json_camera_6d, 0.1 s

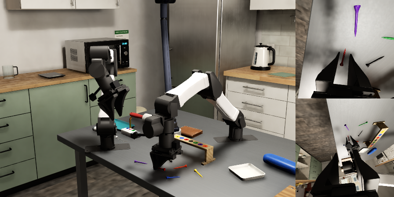R -124 66 1308, 50 87 -2, 59 -32 74, 42. L 36 257 1293, 3 97 22, 54 -20 82, 28. Camera 577, -1 -97 -24
{"right": {"position": [-0.124, 0.066, 1.308], "rotation": [-0.638, 0.385, 0.667, 0.585, -0.322, 0.744], "gripper": 0.042}, "left": {"position": [0.036, 0.257, 1.293], "rotation": [-0.843, -0.096, 0.529, 0.537, -0.203, 0.819], "gripper": 0.028}}

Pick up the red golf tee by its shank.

{"right": {"position": [-0.124, 0.066, 1.307], "rotation": [-0.638, 0.383, 0.668, 0.586, -0.321, 0.744], "gripper": 0.042}, "left": {"position": [0.035, 0.257, 1.294], "rotation": [-0.842, -0.096, 0.531, 0.539, -0.204, 0.818], "gripper": 0.022}}
